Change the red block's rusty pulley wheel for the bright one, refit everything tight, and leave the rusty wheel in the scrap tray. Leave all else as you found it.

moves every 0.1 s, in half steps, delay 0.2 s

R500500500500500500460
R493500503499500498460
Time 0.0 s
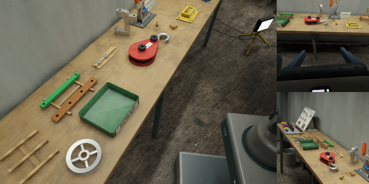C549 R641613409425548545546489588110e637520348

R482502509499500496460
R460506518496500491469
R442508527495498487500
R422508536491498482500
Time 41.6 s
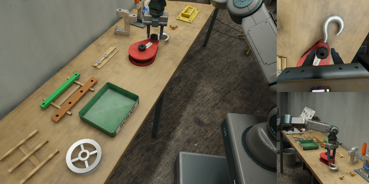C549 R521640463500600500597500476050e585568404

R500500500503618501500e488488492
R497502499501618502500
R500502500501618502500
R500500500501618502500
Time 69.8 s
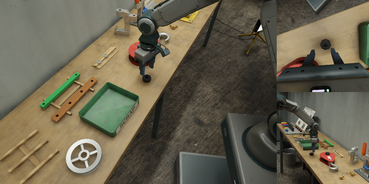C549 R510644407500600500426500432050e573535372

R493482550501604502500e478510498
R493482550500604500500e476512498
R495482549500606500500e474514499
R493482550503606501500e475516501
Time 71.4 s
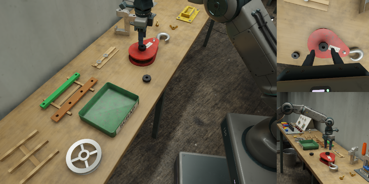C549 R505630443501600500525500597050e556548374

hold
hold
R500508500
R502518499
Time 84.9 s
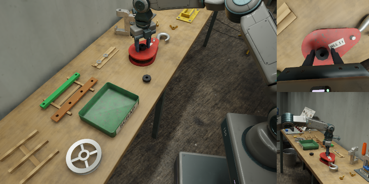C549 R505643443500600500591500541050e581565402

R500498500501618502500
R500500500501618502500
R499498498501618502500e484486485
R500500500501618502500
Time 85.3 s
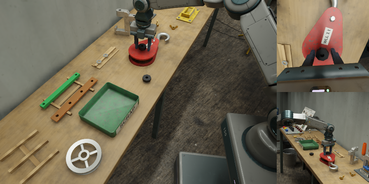C549 R506642443500600500592500460050e578560398

R501498502500618500500
R500498500500618500500
R499498498501618502500e484486485
R499500498503618501500
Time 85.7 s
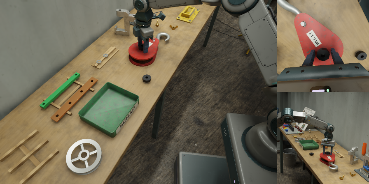C549 R506643443500600500532500405050e574557395

R500500500501618502500
R497500499501618502500
R500498500501618502500
R500498500500618500500e481494484
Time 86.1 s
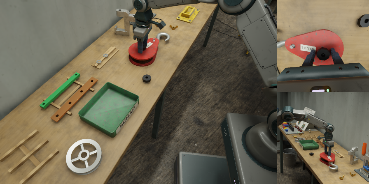C549 R506643443500600500452500412050e570555391

R500498500500618500500
R500500500501618502500
R499500498501618502500
R499498498501618502500
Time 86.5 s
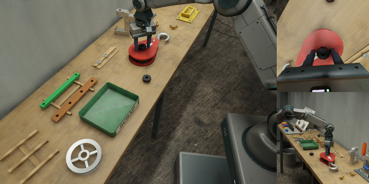C549 R506642443500600500403500477050e566553387

R498498501501618502500
R500500500501618502500e481498484
R500500500501618502500
R500500500501612502500
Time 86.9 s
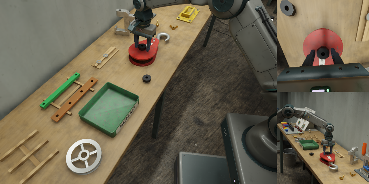C549 R505642443500600500418500557050e561552383

R499498498500580500500
R499500498500544500500
R500500500500516500500
hold
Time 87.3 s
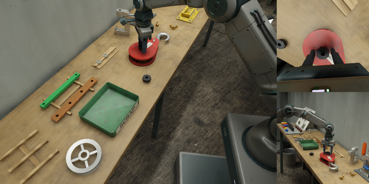C549 R505642443500600500478500597050e558552379

hold
R500500500500500500460
R500500500500500500460
R500500500500500500463
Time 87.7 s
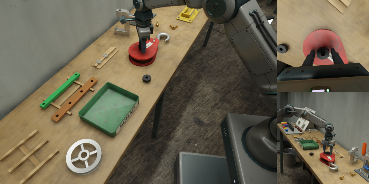C549 R505642443500600500485500599050e557552379

hold
R500500500500492500500
R502500499500454500500
R502500499499412498500e522500517
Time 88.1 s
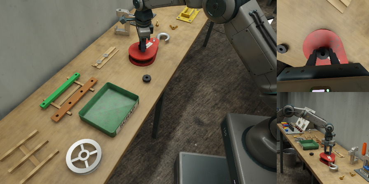C549 R505642443500600500485500599036e557552379

R502500499499388498500
R502502499499382498500
R503502501499380498500
R503502501501382497500
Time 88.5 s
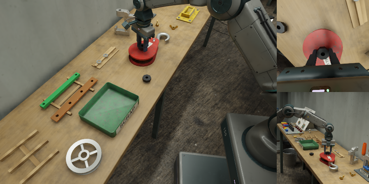C549 R505642443499600500431500572036e560552382

R503502501501382497500
R503502501500382496500e521508522
R503502501500382496500
R503502501500382496500
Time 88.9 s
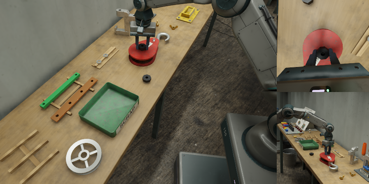C549 R505642443499600500400499497036e565552385

R503502501500382496500
R503504501500382496500
R503504501500382496500e519516521
R503504501500382496500
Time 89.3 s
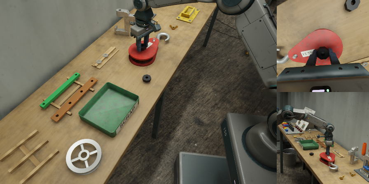C549 R505642443499600499435499424036e569554390

R504504500500382496500
R505504502501382497500
R505504502501382497500
R505504502501380497500e518518519
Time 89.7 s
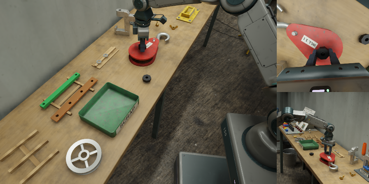C549 R505642443499600499513499401036e573556394

R505506502501382497500
R505506502501382497500
R505506502503382497500e515516518
R505506502501382497500
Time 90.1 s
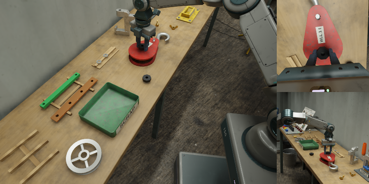C549 R505641443499600499582500443036e577560397

R504506500501382497500
R504506500501382497500
R505506502500382496500e513524517
R505508502500388496500
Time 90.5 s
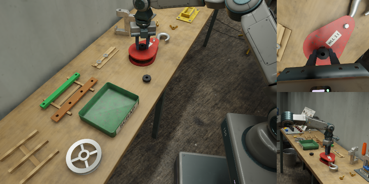C549 R505641443499600500597501522036e580563400

R505508502501418497500
R505508502501456497500
R505508502501482497500
hold
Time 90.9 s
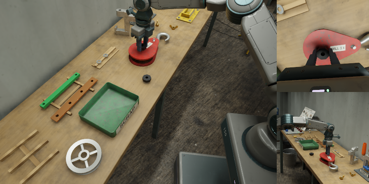C549 R505641443498600500562501578036e583566403

hold
R505508502501502497514
hold
hold
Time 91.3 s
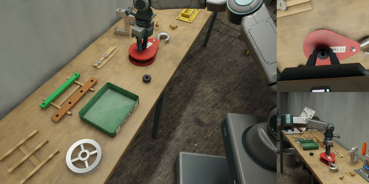C549 R505641443499600500558501581040e583567404

hold
R499498498502508499500
R499500498500546500500
R497498499500588500500
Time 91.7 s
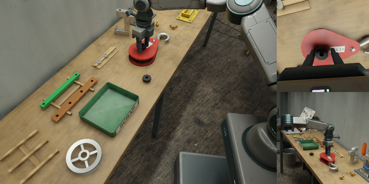C549 R506642443500600500559500581050e583567404

R497498499501612502500e486486490
R498498501503618501500
R503500501503620501500
R501498502501620502500
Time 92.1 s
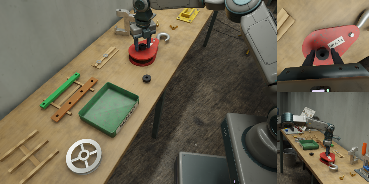C549 R505642443500600500595500532050e581564402

R500498500501618502500
R500500500501618502500e486486486
R499500498500618500500
R501500497500618500500
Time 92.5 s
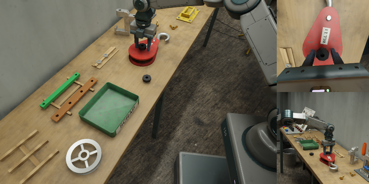C549 R505642443500600500587500451050e578560398

R500498500503618501500
R500498500503618501500
R500498500501618502500
R497498499501618502500e484492487
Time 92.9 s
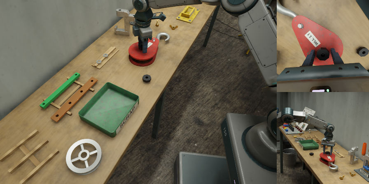C549 R506642443500600500522500402050e574557395

R500500500501618502500
R500500500501618502500
R500498500501618502500
R499498498501618502500
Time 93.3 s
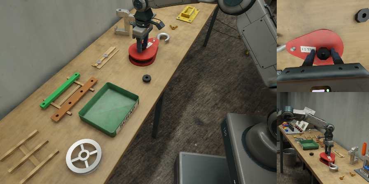C549 R506642443500600500442500418050e571555391

R500500500501618502500
R499500498501618502500
R499498498501618502500
R500498500501618502500e484496485
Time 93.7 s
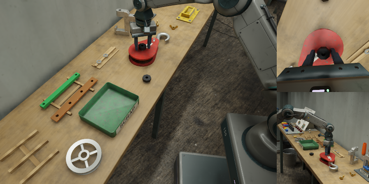C549 R506642443500600500401500488050e566553387

R500500500501618502500
R500500500501618502500
R499498498501618502500
R499498498501610502500
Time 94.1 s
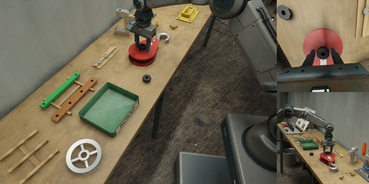C549 R506642443500600500424500565050e562552383

R500500500500580500500
R500500500500544500500
R500500500500516500500
hold
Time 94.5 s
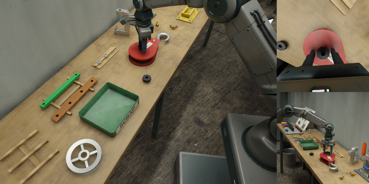C549 R506642443500600500481500598050e558551379

R500500500500500500500
R501500502500500500460
R501500502500500500460
R500500500500500500460
R500500500500500500490
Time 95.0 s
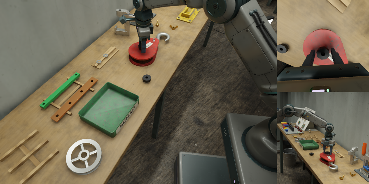C549 R505642443500600500485500599043e557552379

R500500500500492500490
R500500500500454500490
R500500500499410498500e522500519
R502500499499386498500
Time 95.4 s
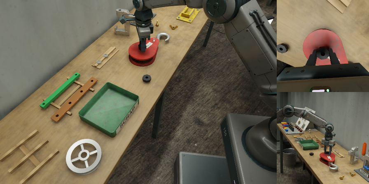C549 R505642443500600500483500599036e557552379

R502502499499382498500
R502502499499382498500
R503502501499382496500
R503502501499382496500
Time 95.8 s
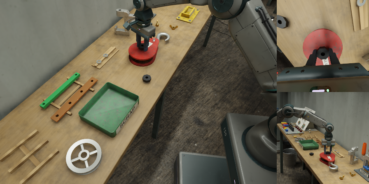C549 R505642443499600500423499564036e562551383

R503502501499382496500
R503502501500382496500e521510522
R503502501500382496500
R503502501500382496500
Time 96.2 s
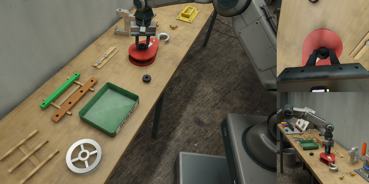C549 R505642443499600500401499486036e566552386

R503502501500382496500
R504504500500382496500
R504504500502382495500e518514519
R504504500502382495500
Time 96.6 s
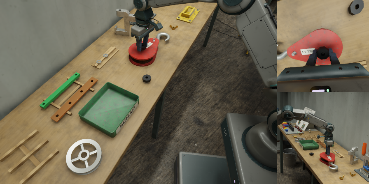C549 R505641443499600499444498417036e570554391

R504504500502382495500
R505504502501382497500
R505504502501382497500
R505504502501382497500e518518519
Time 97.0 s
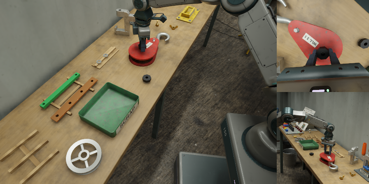C549 R505641443499600499523500403036e574557395

R505506502501382497500
R505506502501382497500
R505506502501382497500
R505506502500382496500e515522518
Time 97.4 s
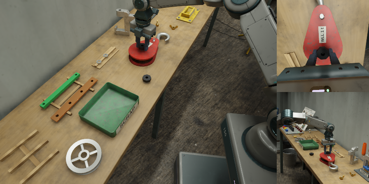C549 R505641443499600500588501452036e578560398

R505506502500382496500
R505506502501382497500
R505506502500388496500
R505508502500418496500
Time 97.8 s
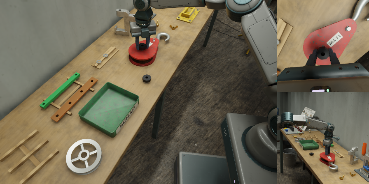C549 R505641443499600500595501533036e581564401

R505508502501456497500
R505508502501484497500
hold
hold
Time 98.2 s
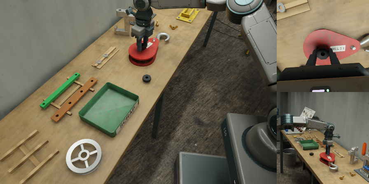C549 R505641443498600499561501579036e583566403

R505508502501500497514
Re501506504
hold
hold
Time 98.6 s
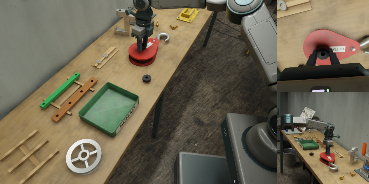C549 R505641443499600499559501581047e583567403

R497498499502508499500
R497498499502546499500
R497498499500588500500
R499498498501614502500
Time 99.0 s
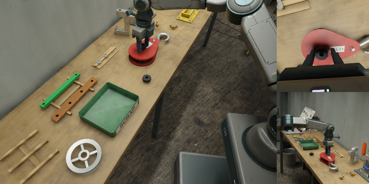C549 R506642443500600500560500580050e583567404

R500500500501618502500e491482486
R502500499503618501500
R500500500501618502500
R500498500501618502500
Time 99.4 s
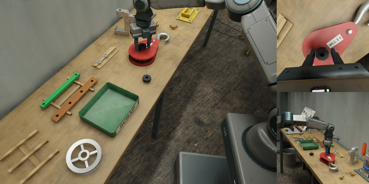C549 R505642443500600500598500522050e580563401

R500498500500620500500e486488486
R500498500500618500500
R500500500501618502500
R500498500503618501500
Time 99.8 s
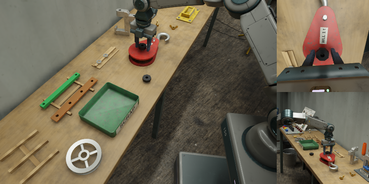C549 R505642443500600500582500442050e577560398

R499498498503618501500
R499498498500618500500
R500498500501614502500
R500500500501590502500e488494490
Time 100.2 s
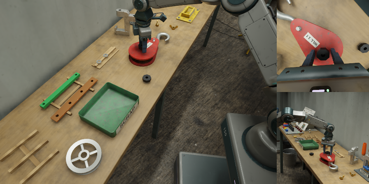C549 R505642443500600500512500401050e574556394

R500500500500562500500
R500500500500538500500
R500500500500522500500
R499500498500510500500
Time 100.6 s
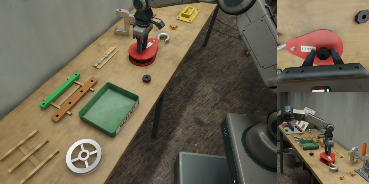C549 R506642443500600500450500414050e571555391

hold
R500500500
R502500499500500500460
R502500499500500500460
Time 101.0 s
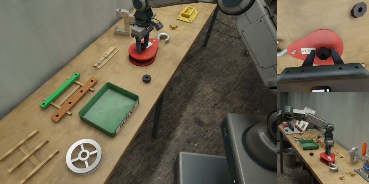C549 R505642443500600500441500420050e570555390

R500500500500500500460
R501500502500500500490
R501500502500492500490
R501500502500454500490
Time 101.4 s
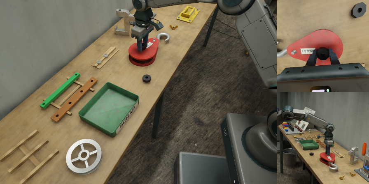C549 R505642443500600500441500420036e570554390

R501500502500410500500
R501500502499386498500
R501498502499382498500e521516522
R501498502499382498500
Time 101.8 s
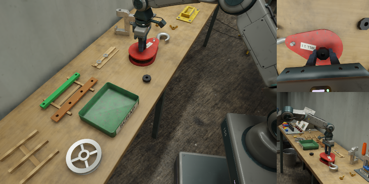C549 R505642443500600500478500402036e571555392

R503498501499382498500
R503496501499382496500
R502496499499382496500
R502496499499382496500e516520520
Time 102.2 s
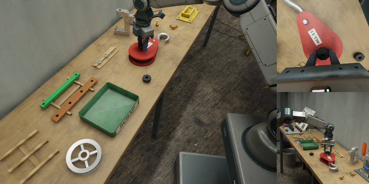C549 R505641443499600500557501418036e576558396

R502494499499380496500
R504494499499380496500
R504494499499382496500
R504492499500382496500e512520515
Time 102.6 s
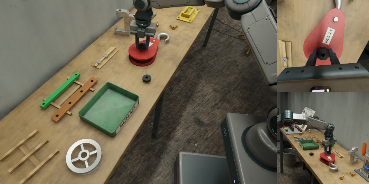C549 R505641443499600500599501488036e579561399

R504492499500386496500
R504492500499412496500
R504494499499444498500
R499500498500474500500
